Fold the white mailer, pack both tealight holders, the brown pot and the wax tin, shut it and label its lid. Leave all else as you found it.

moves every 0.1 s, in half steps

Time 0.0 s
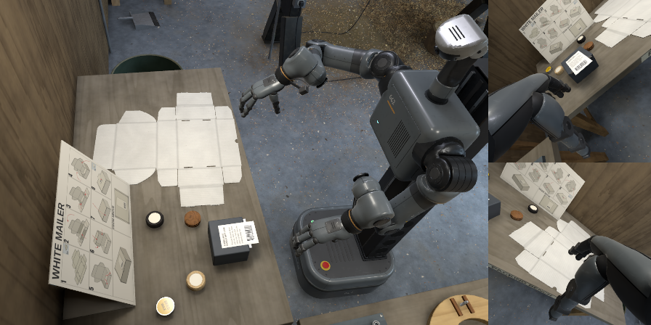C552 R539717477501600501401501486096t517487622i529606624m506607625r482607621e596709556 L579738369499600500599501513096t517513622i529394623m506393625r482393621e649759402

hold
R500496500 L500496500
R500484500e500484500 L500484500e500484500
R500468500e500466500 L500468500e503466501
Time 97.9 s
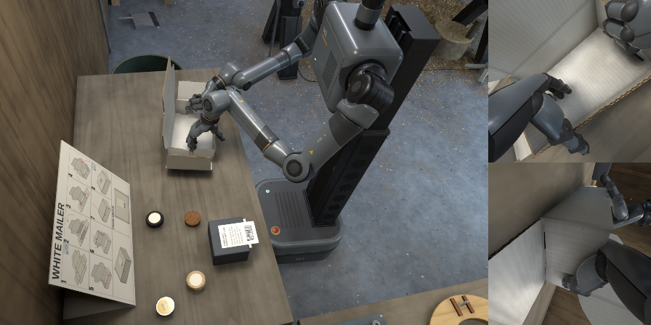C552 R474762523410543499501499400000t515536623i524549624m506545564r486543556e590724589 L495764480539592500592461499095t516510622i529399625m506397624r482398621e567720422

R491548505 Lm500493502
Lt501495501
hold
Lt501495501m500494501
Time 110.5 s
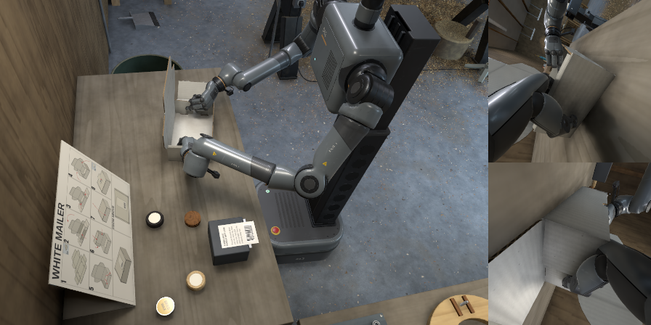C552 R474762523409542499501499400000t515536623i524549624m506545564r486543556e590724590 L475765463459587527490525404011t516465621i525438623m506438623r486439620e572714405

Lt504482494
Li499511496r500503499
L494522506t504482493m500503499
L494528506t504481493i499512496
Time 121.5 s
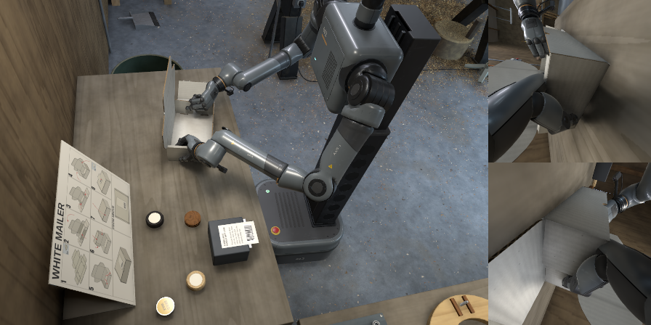C552 R474762523409542499500499400000t515536623i524549624m506545564r486543556e591724589 L472767463438578504500505400004t516465623i524444624m506443624r486442621e580718405

Lt502487496i500506498
Lm500502499
Lt502488496i500505498
L494540494t501489497
L494542494t501490497i500504498
L494544494t501491497
L494546494m500501500
Li500503499
Lt501491498
L494546494500504507500
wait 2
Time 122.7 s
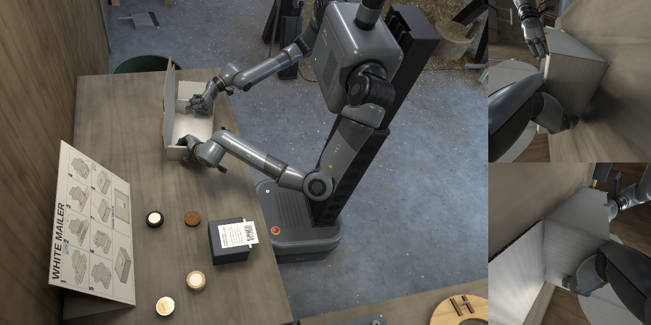C552 R474762523409542500500499400000t515536623i524549624m506545564r486543556e591724589 L472767463438578504500505400005t516466624i524444624m506443624r487443621e579718405

L494528494t502488496i500505499m500502499
L494514494t503476490i499512495m500506497r500503499
L492512495t506464482i498519491m500510495r500505498
L493512497t506462480i498521490
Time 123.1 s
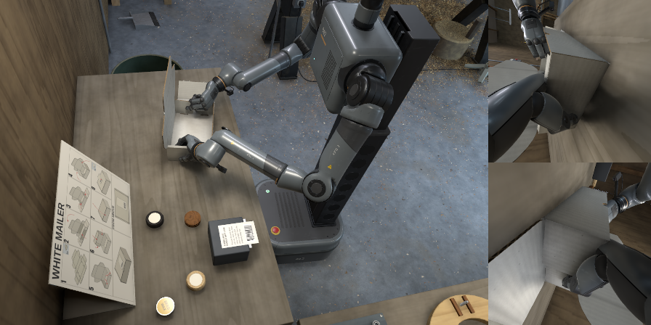C552 R474762523409542500500499400000t515536623i524549624m506545564r486543556e591724589 L472767463438578504499504400003t517464623i524444624m506444624r487443621e580718404

L495512496m500510495r500505498
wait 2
L495516496t505465482i498519491
L495520496t504472487i499515493m500507496r500504498
L495524496t503477491i499512495m500506498r500503499
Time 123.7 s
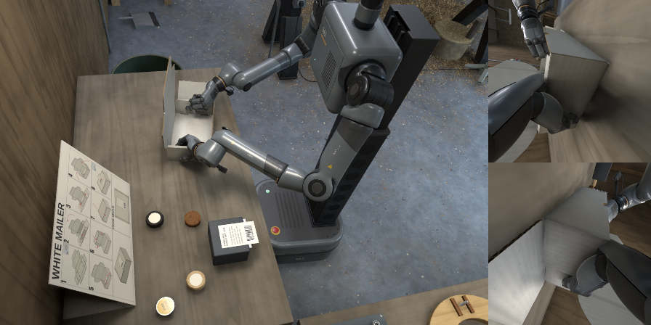C552 R474762523409542500500499400000t515536623i524549624m506545564r486543556e591724589 L472767463438578503499504400003t516464623i524444624m506444624r487443621e580718404

L494528494t503480492i499510496m500505498
L494532494t502482493i499509496m500504498r500502499
L495534496t502484494i499508497
L495536496t502485495i499507497m500503498
Lt502486496i499507498m500503499r500501500
Li500506498
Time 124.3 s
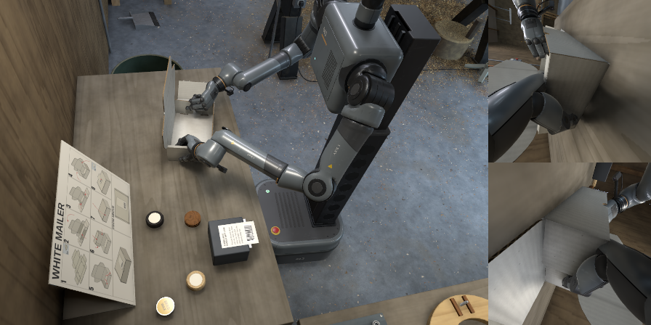C552 R474762523409542499500499400000t515536623i524549624m506545564r486543556e591724589 L472767463438578504500504400005t516465623i524444624m506444624r487443621e580718404

Lt502486496m500502499
L494536494t502484495i499507498m500503499r500502499
L494540494t503481493i499509496m500504498
L494544494t503480493
L494548494
L494550494
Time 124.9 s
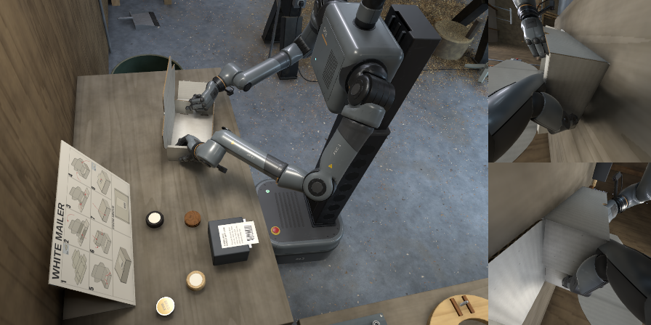C552 R474762523409542499500499400000t515536623i524549624m506545564r486543556e591724589 L472767463438578503500504400004t516465623i524445624m506444624r487443621e579718405

hold
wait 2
R502518503t502513496i499487494 L494540494t502483495i499507498m500503499
R508504505t501500500i500499500 L494534494t502486495i500506498m500502499r500501500
R507496503t500499500i500501500 L496532493t502488496i500505498
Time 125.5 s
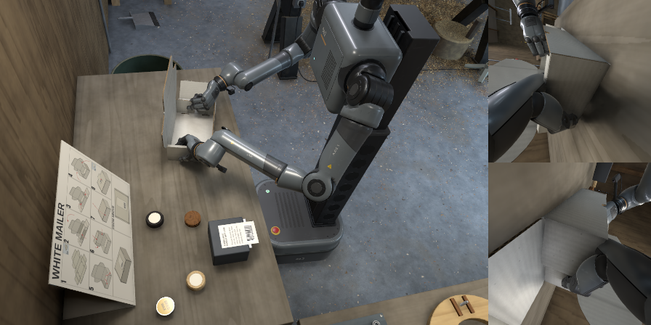C552 R475761524409542500500500400000t515534624i524551625m506545564r486543556e593724589 L472767463438578504499504400004t516465623i524444624m506443624r486442621e580718404

R500490500t499499500i500501500 Li500505498m500502499r500501500
R499496498t499498499i500501499 Lt502490497
R496498498i500504500 L496528493i500505499
R495482499t501493500i502518501m500499504r500499504e505500501 L494522494t502491498
